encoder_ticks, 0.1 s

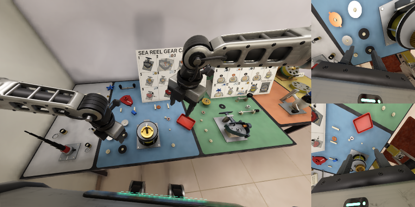R joints 101 30 -101 114 -84 81 -54, 369 -72 988, 0 0 -100, -68 -73 0, 64. L joints 87 55 -115 136 -111 73 -120, 280 188 872, 0 0 -100, -41 -91 0, 52. Torso joints 438. Base. Head 4 50. Camera 117 5 1307, 64 5 -77, 7 -100 0
3192,2386,902,3343,1097,2973,1429,64,3040,2676,740,3590,784,2875,681,52,438,0,0,2048,2094,2618

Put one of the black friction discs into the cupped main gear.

3192,2471,891,3323,1091,2983,1325,64,3009,2626,699,3612,711,2858,727,52,437,0,0,2048,2094,2618
